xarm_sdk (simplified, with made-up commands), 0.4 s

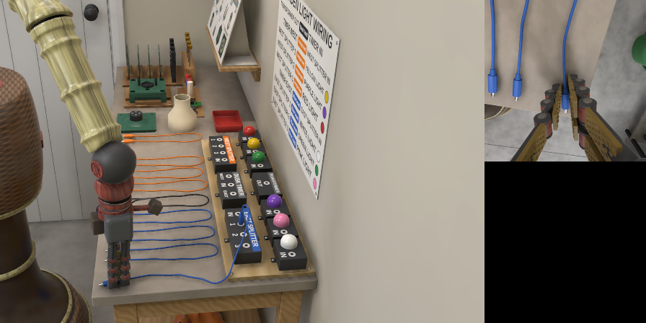R 320 -612 20, -5 -1 -100, 5 -100 1, 10. Base. Camera 234 -1509 831, 32 80 -51, 94 -34 5
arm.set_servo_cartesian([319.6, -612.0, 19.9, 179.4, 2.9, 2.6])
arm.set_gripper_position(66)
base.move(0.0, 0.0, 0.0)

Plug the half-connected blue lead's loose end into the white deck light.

arm.set_servo_cartesian([327.9, -612.9, 50.5, 181.7, -0.6, 2.0])
arm.set_gripper_position(43)
base.move(0.2, 0.2, 0.0)
